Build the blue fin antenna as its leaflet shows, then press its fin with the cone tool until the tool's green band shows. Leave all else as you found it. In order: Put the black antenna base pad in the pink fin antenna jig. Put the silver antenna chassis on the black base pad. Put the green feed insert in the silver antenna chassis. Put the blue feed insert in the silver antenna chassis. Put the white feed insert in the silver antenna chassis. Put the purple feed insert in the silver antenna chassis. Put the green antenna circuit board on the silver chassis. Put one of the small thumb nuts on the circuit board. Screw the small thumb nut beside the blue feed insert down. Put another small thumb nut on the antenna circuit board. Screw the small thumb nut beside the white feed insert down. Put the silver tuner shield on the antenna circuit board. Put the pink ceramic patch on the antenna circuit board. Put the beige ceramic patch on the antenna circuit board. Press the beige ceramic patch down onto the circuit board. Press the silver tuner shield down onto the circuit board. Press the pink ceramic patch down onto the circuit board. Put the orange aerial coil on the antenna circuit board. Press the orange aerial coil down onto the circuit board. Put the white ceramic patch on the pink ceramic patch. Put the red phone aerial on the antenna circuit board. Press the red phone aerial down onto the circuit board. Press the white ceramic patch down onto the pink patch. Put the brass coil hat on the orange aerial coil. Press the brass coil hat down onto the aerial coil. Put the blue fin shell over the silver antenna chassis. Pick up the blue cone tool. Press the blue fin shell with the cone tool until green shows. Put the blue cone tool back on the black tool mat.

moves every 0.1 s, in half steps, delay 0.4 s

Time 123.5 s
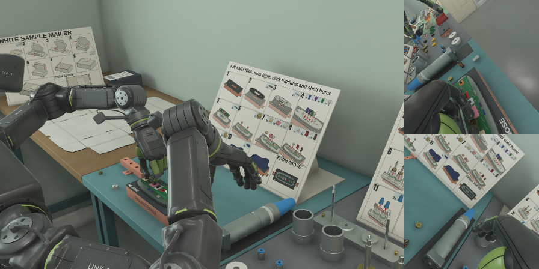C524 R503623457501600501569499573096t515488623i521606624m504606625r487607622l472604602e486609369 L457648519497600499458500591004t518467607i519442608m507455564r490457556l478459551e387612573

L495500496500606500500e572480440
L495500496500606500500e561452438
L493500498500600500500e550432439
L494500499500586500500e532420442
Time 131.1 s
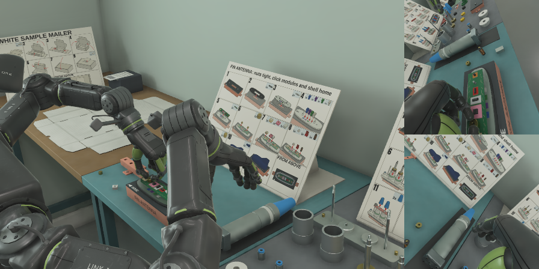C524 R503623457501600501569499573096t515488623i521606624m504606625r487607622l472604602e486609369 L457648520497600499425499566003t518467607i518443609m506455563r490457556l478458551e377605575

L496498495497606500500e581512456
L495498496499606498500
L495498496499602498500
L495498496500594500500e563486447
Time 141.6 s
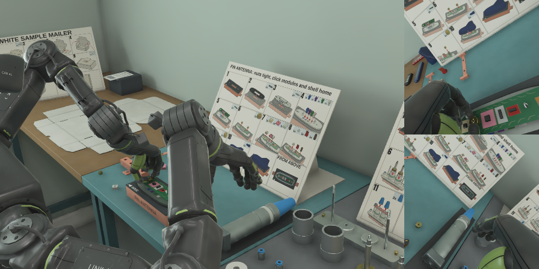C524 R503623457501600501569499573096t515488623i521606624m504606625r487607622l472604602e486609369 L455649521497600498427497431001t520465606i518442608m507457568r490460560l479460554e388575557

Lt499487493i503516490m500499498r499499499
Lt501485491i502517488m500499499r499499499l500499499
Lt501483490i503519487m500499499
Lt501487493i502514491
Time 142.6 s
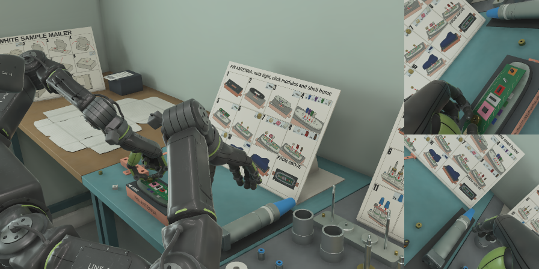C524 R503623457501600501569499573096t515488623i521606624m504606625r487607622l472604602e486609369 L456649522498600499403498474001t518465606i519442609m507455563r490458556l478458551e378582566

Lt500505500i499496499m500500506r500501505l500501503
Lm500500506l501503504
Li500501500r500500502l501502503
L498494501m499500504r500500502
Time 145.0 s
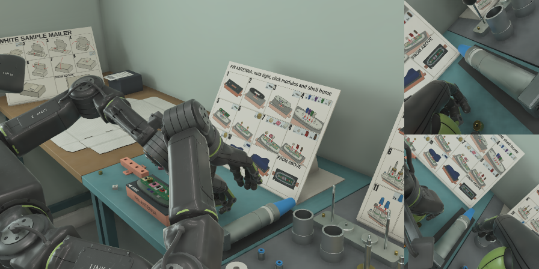C524 R503623457501600501569499573096t515488623i521606624m504606625r487607622l472604602e486609369 L496658490500600500407499463017t517476607i517431608m506457574r490460566l479461559e421595536

L494512499e506526505
L496506501e505522504
L497500500500500497500
hold
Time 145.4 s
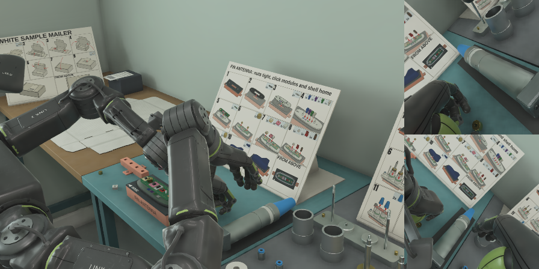C524 R503623457501600501569499573096t515488623i521606624m504606625r487607622l472604602e486609369 L496659489500600500407500463017t517476607i517431608m506457574r490460566l479461559e422596536

L498498501
hold
Lt500495500i500505500
hold
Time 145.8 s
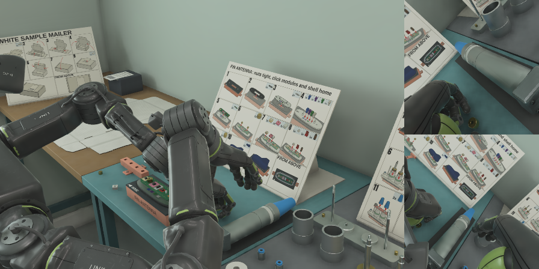C524 R503623457501600501569499573096t515488623i521606624m504606625r487607622l472604602e486609369 L496661489501600500407500463017t517476607i517431608m506457574r490460566l479461559e422599537

Li500505500
Li501505500
Lt500499500i501505500
Lt500499500i501505500
Lt500497500i500505500
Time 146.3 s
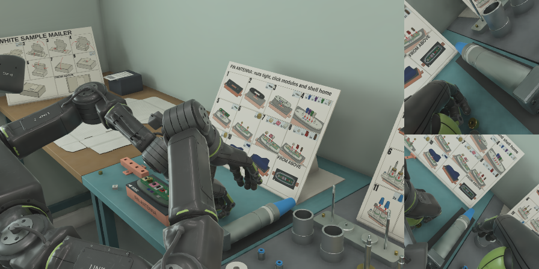C524 R503623457501600501569499573096t515488623i521606624m504606625r487607622l472604602e486609369 L496661489501600500407501463011t517472607i517434608m506457574r490460566l479461559e422599537

Lt500496500i500505500
Lt500496500i500505500
Lt500496500i501506500
Lt500500499i500502499
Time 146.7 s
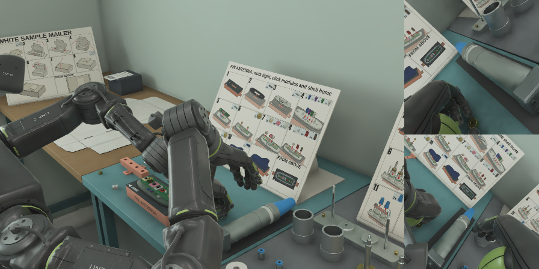C524 R503623457501600501569499573096t515488623i521606624m504606625r487607622l472604602e486609369 L496661489501600500407501463007t517470607i518439608m506457574r490460566l479461559e422599537

Lt501498498i501504497m500500498r500500498l500500498
Lt501497497i501504496m501500497r500500497l501500497
L497492500t501495498i501505497e501506502
L497486500i501506497m500500497r500500497l501499497e503508500
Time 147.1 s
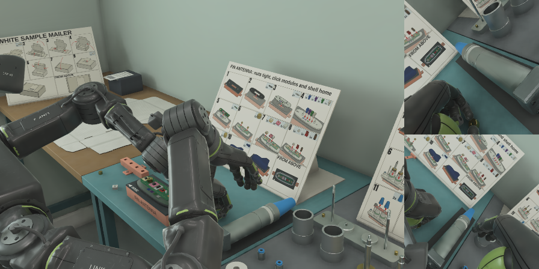C524 R503623457501600501569499573096t515488623i521606624m504606625r487607622l472604602e486609369 L496661489501600500407501463002t517467607i518443609m506457574r490460566l479461559e422599537

L498480501m500500497r500500497e501506502
L498478501m500500497l500500498e501506502
L498484501m500500497r500500497l500500498e501508502
Le502502499
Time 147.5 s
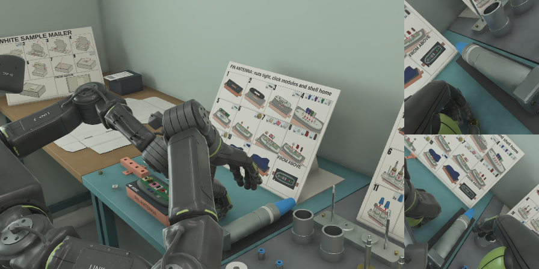C524 R503623457501600501569499573096t515488623i521606624m504606625r487607622l472604602e486609369 L496660489501600500407500463002t518467607i519443608m507457571r490460563l479461557e422600538

Lm500500497r500499497l500499498
hold
L496496501500498500500m500500497r500499498l500499498
L489490513500488500500e501508502
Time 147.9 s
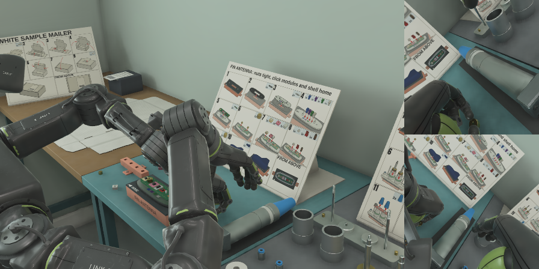C524 R503623457501600501569499573096t515488623i521606624m504606625r487607622l472604602e486609369 L496657489501600500407500463002t518467607i519443608m507457568r490460560l479460554e422601538

L482480526500474500500e497512510
L474472539500458500500t499495497m500499499r499499499l500499499
L469468545500446500500
L467468546500436500500
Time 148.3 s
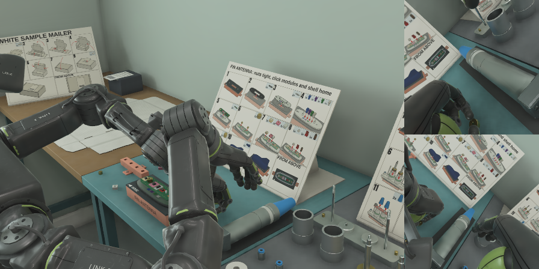C524 R503623457501600501569499573096t515488623i521606624m504606625r487607622l472604602e486609369 L495657490500600500408500461002t518467607i519443608m507457565r490459558l478459552e422601539

L467468544500432500500m500499499r500499499e501474484
L468468541501432502500e502468479
L468468538501432502500e504474478
L466470535500432503500e505482479
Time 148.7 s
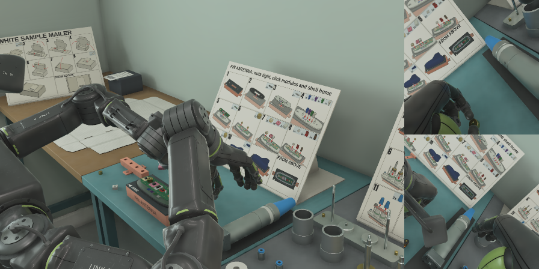C524 R503623457501600501569499573096t515488623i521606624m504606625r487607622l472604602e486609369 L490651498501600500426500433003t518467607i518443609m506456563r490458557l478458551e421599540

L465470530500432503500e502480479
L460468524500430500500e501472477
L456470515500432500500e496456471
L455476496501434502500e494444458
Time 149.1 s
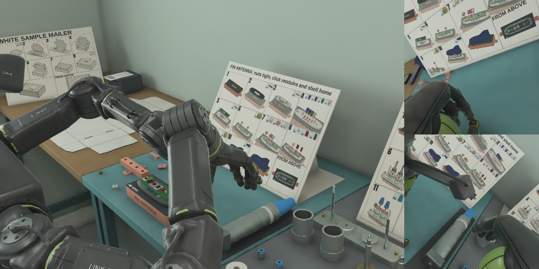C524 R503623457501600501569499573096t515488623i521606624m504606625r487607622l472604602e486609369 L483645507501600500468500405003t518467607i518443609m506455563r490458556l478458551e421594536

L455486479501436502500e497450448
L460504469501442502500e504472455
L469522471500450500500e509496469
L483530483498464501500e513510483
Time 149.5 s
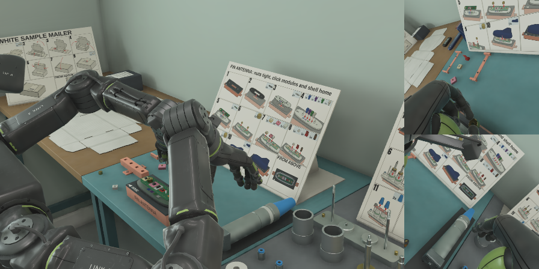C524 R503623457501600501569499573096t515488623i521606624m504606625r487607622l472604602e486609369 L475639511501600499518499402003t517467607i518443609m506455563r490457556l478458551e420585531

L492530493498480501500e513522498
L497518500500492500500
hold
hold
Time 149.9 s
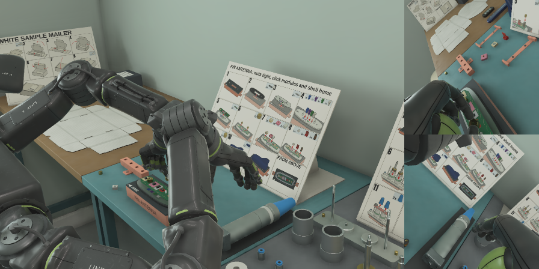C524 R503623457501600501569499573096t515488623i521606624m504606625r487607622l472604602e486609369 L468641505501600501555500417003t517467607i518443609m506455563r490458556l478458551e421583524

hold
L496500498501500502500
L493504498
L493506498501500502500
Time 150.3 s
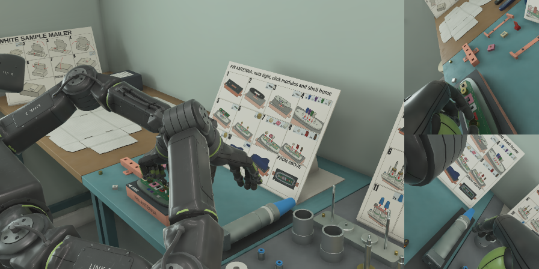C524 R503623457501600501569499573096t515488623i521606624m504606625r487607622l472604602e486608369 L468645504500600500560500420003t517467607i518443609m506455563r490457556l478458551e422585525

L494504499
L494502499
L494502502
L496504501
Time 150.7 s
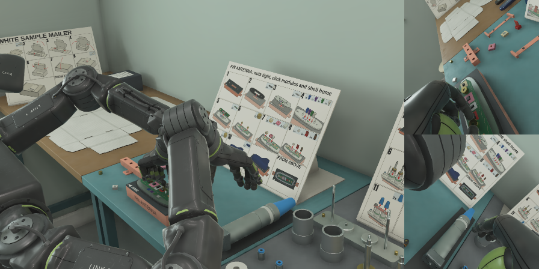C524 R503623457501600501569499573096t515488623i521606624m504606625r487607622l472604602e486609369 L467645504499600501560501420003t517467607i518443609m506455563r490457556l478458551e423585524

hold
L497502500
hold
L498500501
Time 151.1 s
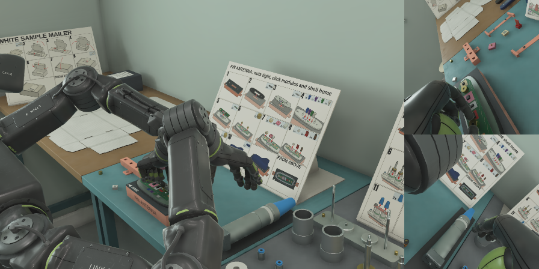C524 R503623457501600501569499573096t515488623i521606624m504606625r487607622l472604602e486608369 L467646504499600501560502420003t518467607i518443609m506455563r490457556l478458551e423585524

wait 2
Lt501493497i502509495
L498500501500506500500
L498500501498532501500t501492496e498508514
L500500503498562501500r500499500
L500502503498588501500e483506545
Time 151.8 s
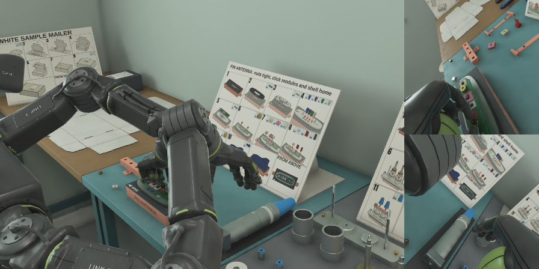C524 R503623457501600501569499573096t515488623i521606624m504606625r487607622l472604602e486608369 L467647504499600501560502420003t517467607i519443609m506455563r490457556l478458551e423586524

L500500503497604500500
L501500502497610500500
L503500500498612501500
L502500499498612501500
